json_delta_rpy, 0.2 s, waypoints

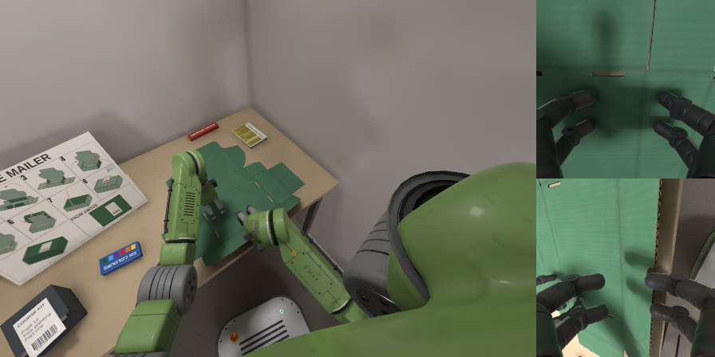R 376 -95 52, 46 11 -88, -86 -20 -48, 38, tips 18 -27 131, 18 27 130, -18 34 132, -18 -27 130. L 534 4 14, 2 -6 -100, 98 22 1, 65, tips 19 41 143, 18 -40 141, -18 -41 143, -18 40 142. Base. Camera 93 -31 718, 54 -24 -81, -41 -91 0

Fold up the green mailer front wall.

{"right": {"position": {"x": 9.1, "y": 1.7, "z": 7.1}, "rotation": {"roll": 0.2, "pitch": 0.4, "yaw": 0.0}, "grip": 0.31, "thumb": {"thumb_x": 0.0, "thumb_y": 0.1, "thumb_z": 0.1}, "index": {"index_x": 0.0, "index_y": 0.4, "index_z": 0.1}, "middle": {"middle_x": 0.0, "middle_y": -15.8, "middle_z": -4.7}, "ring": {"ring_x": 0.0, "ring_y": -0.4, "ring_z": 0.1}}, "left": {"position": {"x": -6.8, "y": 1.1, "z": -21.4}, "rotation": {"roll": -0.8, "pitch": 0.2, "yaw": 0.1}, "grip": 0.68, "thumb": {"thumb_x": -0.2, "thumb_y": 0.3, "thumb_z": 0.8}, "index": {"index_x": 0.0, "index_y": -20.1, "index_z": 3.0}, "middle": {"middle_x": 0.0, "middle_y": -0.1, "middle_z": 0.1}, "ring": {"ring_x": 0.0, "ring_y": 0.1, "ring_z": 0.0}}, "base": {"forward": -0.1, "left": 0.0, "turn_left": 0.0}}
